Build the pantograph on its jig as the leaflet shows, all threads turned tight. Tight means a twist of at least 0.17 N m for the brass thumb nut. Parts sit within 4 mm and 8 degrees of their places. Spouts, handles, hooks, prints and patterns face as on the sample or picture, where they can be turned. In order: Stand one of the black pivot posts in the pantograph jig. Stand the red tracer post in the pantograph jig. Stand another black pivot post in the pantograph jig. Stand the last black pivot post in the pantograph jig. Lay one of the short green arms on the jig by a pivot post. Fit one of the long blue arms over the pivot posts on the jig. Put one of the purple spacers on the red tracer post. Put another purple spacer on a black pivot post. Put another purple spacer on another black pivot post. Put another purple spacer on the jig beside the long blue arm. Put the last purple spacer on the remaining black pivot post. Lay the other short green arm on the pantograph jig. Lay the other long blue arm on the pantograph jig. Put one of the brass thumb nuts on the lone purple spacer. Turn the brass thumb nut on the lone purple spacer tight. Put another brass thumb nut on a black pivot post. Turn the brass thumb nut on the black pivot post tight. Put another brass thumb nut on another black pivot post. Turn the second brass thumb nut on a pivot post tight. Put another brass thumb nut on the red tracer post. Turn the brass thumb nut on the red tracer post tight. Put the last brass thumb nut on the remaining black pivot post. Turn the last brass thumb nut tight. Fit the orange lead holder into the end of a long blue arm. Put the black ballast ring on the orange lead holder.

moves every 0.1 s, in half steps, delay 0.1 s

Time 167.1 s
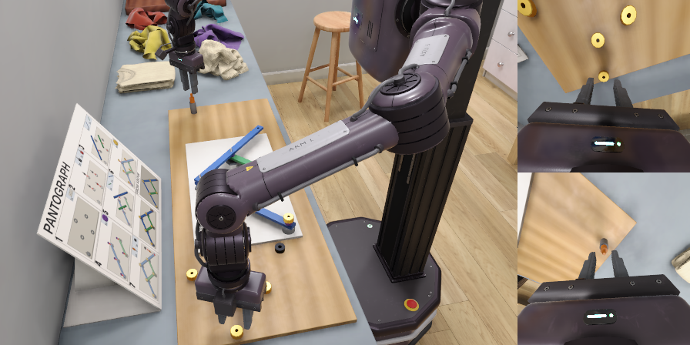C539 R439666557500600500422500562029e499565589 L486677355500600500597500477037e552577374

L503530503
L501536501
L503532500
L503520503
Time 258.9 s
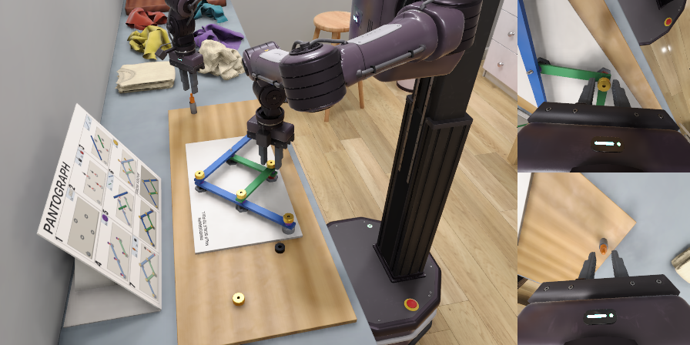C539 R439666557500600500422500562029e499564589 L503673467500600500591500459031e522577402

L503500500500396500500e497494503
L501498499500398500500
L503498500500398500500e500502500
L503500500500396500500e497494503
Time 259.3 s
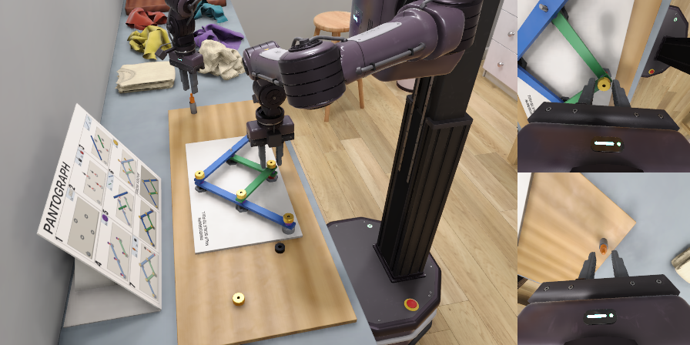C539 R439666557500600500422500562029e499564589 L503673467500600500594500535031e522577402

L501498499500398500500
L503498500500398500500
L503498497500404500500
L503500497500442500500e503508497
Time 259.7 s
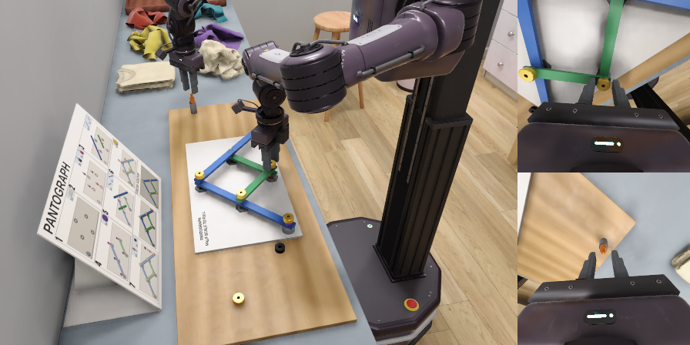C539 R439666557500600500422500562029e499564589 L503673468500600500541500591031e522579401

L501500499500480500500
hold
L503498500500500500469
hold
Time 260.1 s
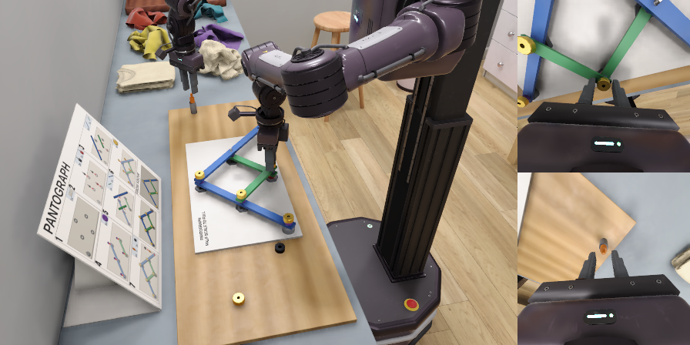C539 R439666557500600500422500562029e499564589 L503673467500600500515500599031e523580401

hold
L503500497
hold
hold
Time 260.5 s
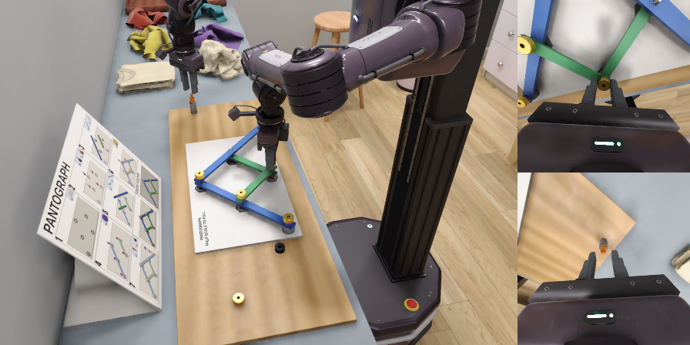C539 R439666557500600500422500562029e499564589 L503673467500600500516500599024e523580401

L503500497499508501500
L503500497499544501500
L501500499500582500500
L501500499500600500500e493478507
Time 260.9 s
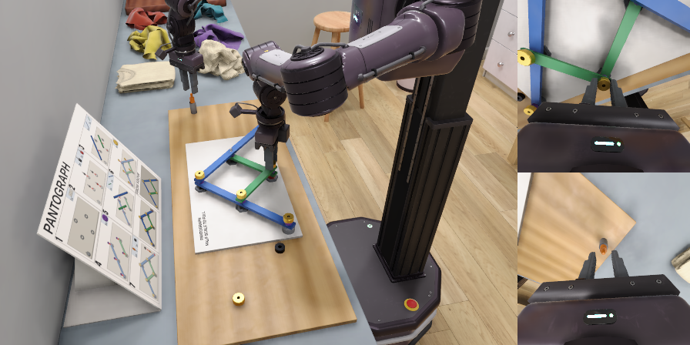C539 R439666557500600500422500562029e499564589 L503673467500600500538500592023e522579401

L501500499500602500500
L501500499499602501500
L501500499499602501500e491474511
L501500499501602501500
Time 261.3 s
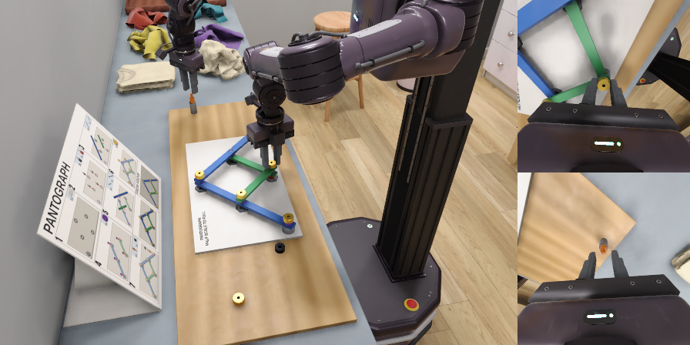C539 R439666557500600500422500562029e499564589 L503673467501600500596500529023e521573403

L501500499501602501500
L501500499501602501500
L501500499500602503500e493472515
L501500499500604503500
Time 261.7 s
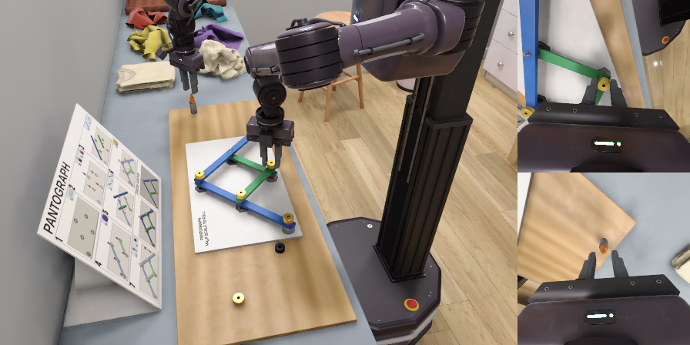C539 R439666557500600500422500562029e499564589 L503673467501600500593499462023e520569404

L500500500500602500500
L500500500500602500500
L501500499501602501500e496472516
L503500500501602501500
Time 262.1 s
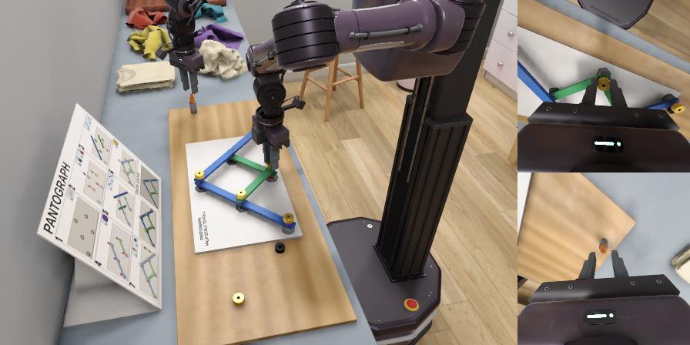C539 R439666557500600500422500562029e499564589 L503673467501600499539499408023e519563408

L503500500501602501500
L503500500503604500500
L503500500501602499500e497470520
L503500500500602500500
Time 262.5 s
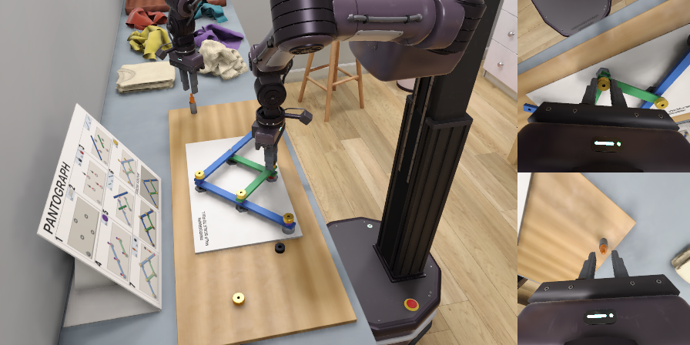C539 R439666557500600500422500562029e499564589 L503673467500600500462500408023e518557411

L503500500500602500500e499494507
L503500500501602499500
L503500500501602499500e500504497
L503500500501604499500e500504494
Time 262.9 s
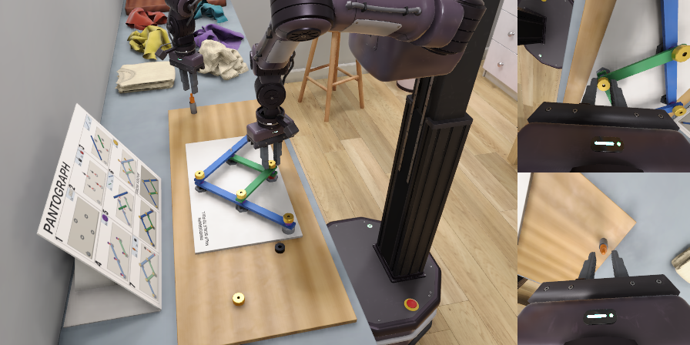C539 R439666557500600500422500562029e499564589 L503673467500600500408500461023e517553414

L503500500501602499500e500504494
L503500500501602499500
L503500500500602500500e499502501
L503500500500602500500
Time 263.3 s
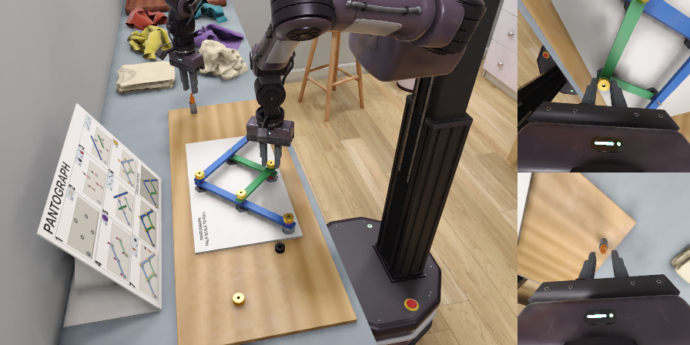C539 R439666557500600500422500562029e499564589 L503673467500600500407500538023e518553414

L503500500500596500500
L503500500500560500500
L501500499500520500500
hold
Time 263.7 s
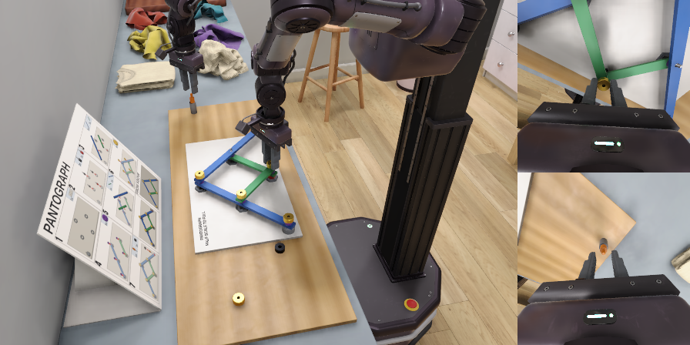C539 R439666557500600500422500562029e499564589 L503673467500600500441500581023e517551417

hold
L503500497500500500510
L503500497500500500508
hold
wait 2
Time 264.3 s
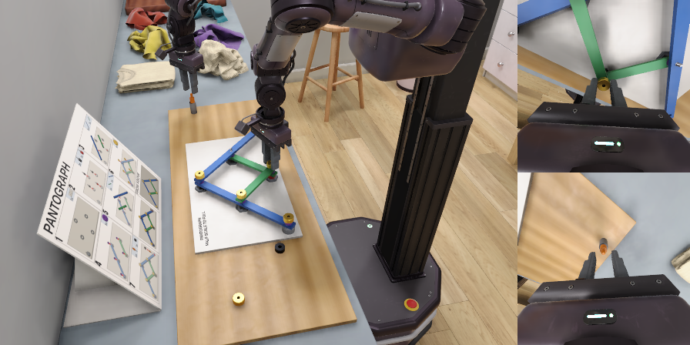C539 R439666557500600500422500562029e499564589 L503673467500600500442500581023e517551416

hold
L503498500500492500500
L501498501500456500500
L501498499500418500500
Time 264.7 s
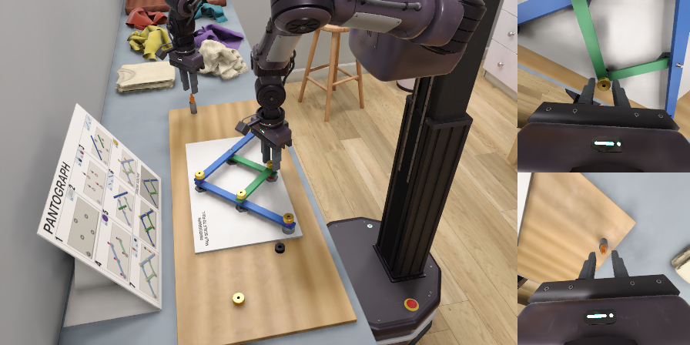C539 R439666557500600500422500562029e499564589 L503673467500600500440500580031e517551416

L503500497500402500500
L503500497500398500500
L501498499500398500500
L503498500500398500500
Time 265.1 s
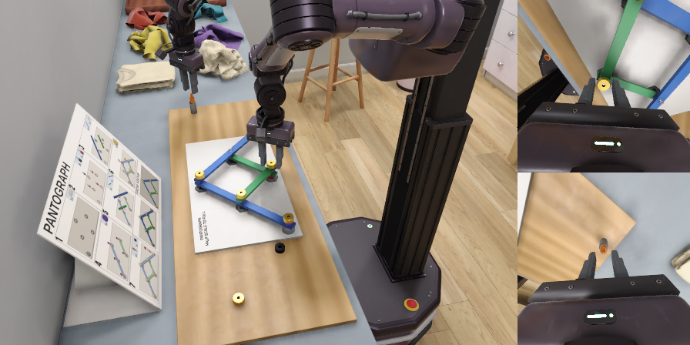C539 R439666557500600500422500562029e499564589 L503673467500600500403500523031e518557411

L503500500500398500500e502526490
L501500499500398500500
L501498499499396501500
L501498499499396501500
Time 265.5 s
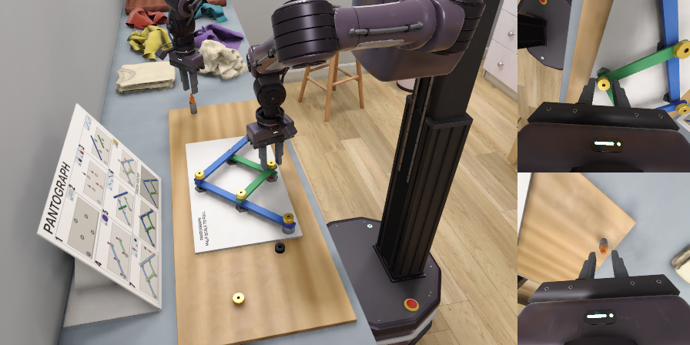C539 R439666557500600500422500562029e499564589 L503673468501600500415501447031e519563408

L503500497500398500500
L501500499501398501500
L503500500500398500500e503522492
L503498500500398500500
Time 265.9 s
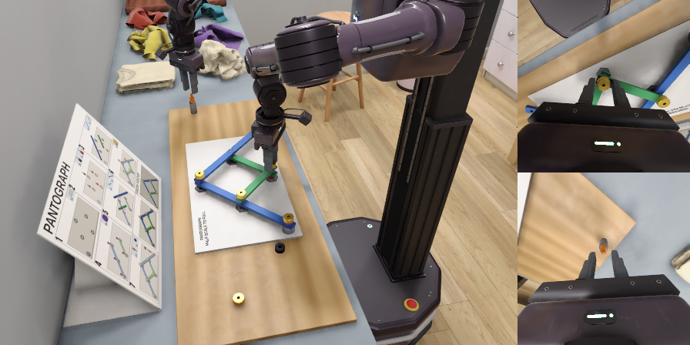C539 R439666557500600500422500562029e499564589 L503673467500600500487500401031e520571404

L503498500500398500500
L503500497500398500500
L501500499500398500500e503518497
L503500500500398500500
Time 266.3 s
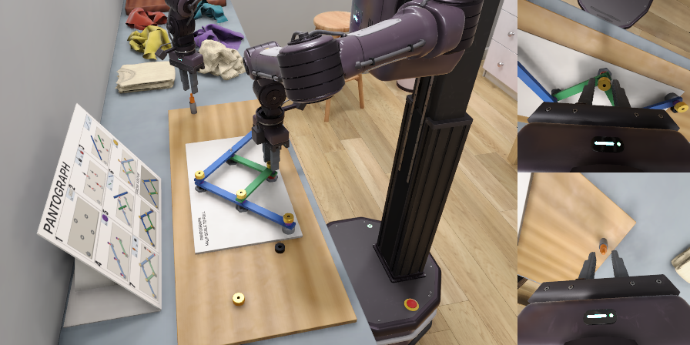C539 R439666557500600500422500562029e499564589 L503673467500600500553500415031e521575402

L501498499499398501500e500506500
L503498497500398500500e499500504
L501498499500398500500
L503500500500398500500e499500501
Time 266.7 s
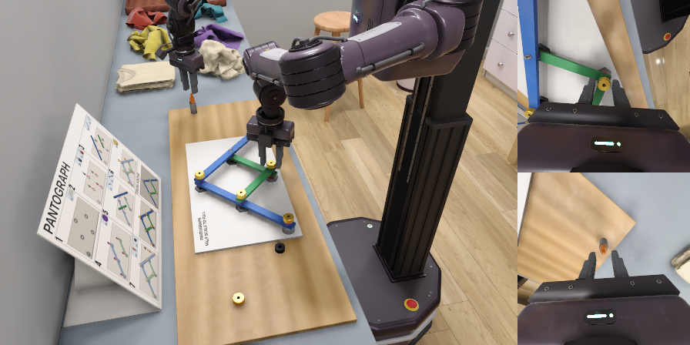C539 R439666557500600500422500562029e499564589 L503673467500600500597500477031e522576402

L501500499500398500500e499498501
L501498499500398500500e500502500
L504498499500396500500e497496506
L503498497500398500500
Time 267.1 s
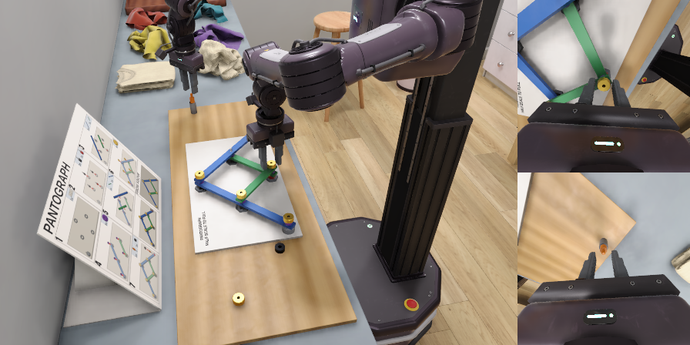C539 R439666557500600500422500562029e499564589 L503673467500600500579500561031e522576402

L501500499500398500500e504518496
L501500499500404500500
L503498500500440500500
hold
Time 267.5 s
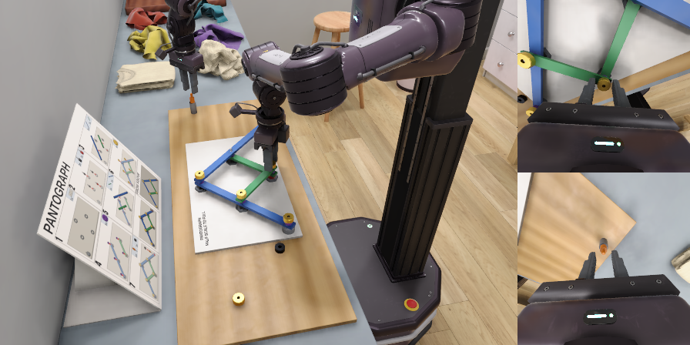C539 R439666557500600500422500562029e499564589 L503673467500600500525500597031e522579401

hold
L501500499500500500469
hold
hold
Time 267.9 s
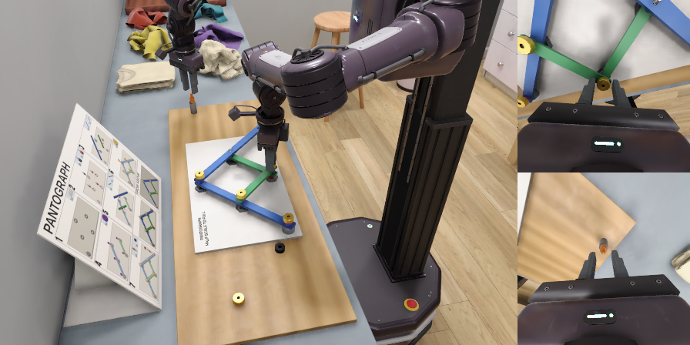C539 R439666557500600500422500562029e499564589 L503673468500600500516500599031e522580401

hold
hold
hold
L504498499500508500500
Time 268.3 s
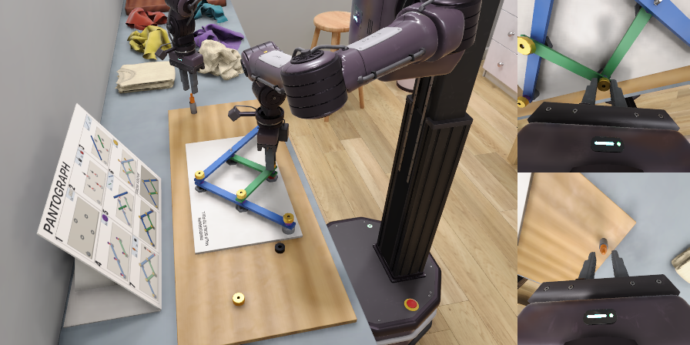C539 R439666557500600500422500562029e499564589 L503673467500600500516500599023e522580401

L504498499500544500500e496488504
L504498499500582500500
L504498499500600500500e493476507
L503498497500602500500
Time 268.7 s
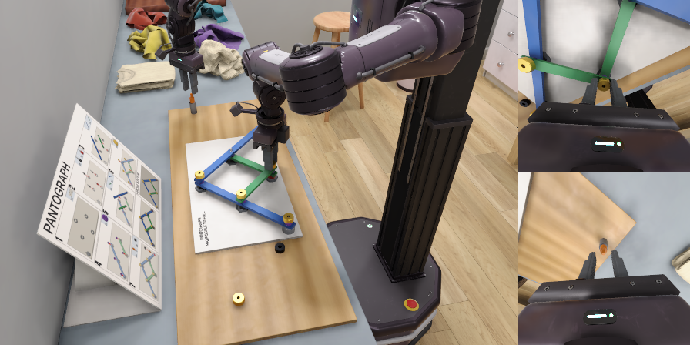C539 R439666557500600500422500562029e499564589 L503673468500600500547500588023e522578402

L503498497500602500500
L501498499500602500500e493474510
L501498499500602500500
L501498499499602501500
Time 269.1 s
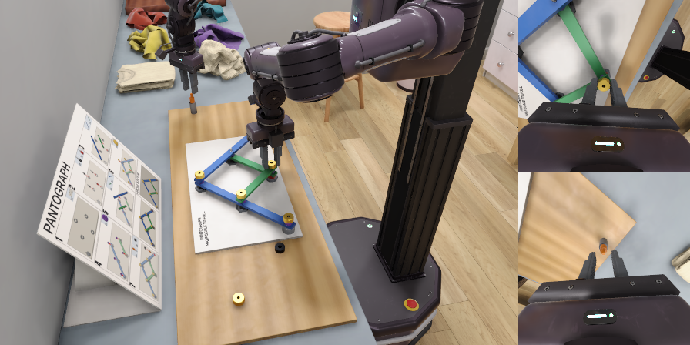C539 R439666557500600500422500562029e499564589 L503673468500600500596500530023e521573403

L501498499500604503500e494476511
L501498499501602501500
L501498499500602500500e493472515
L501498499500602500500
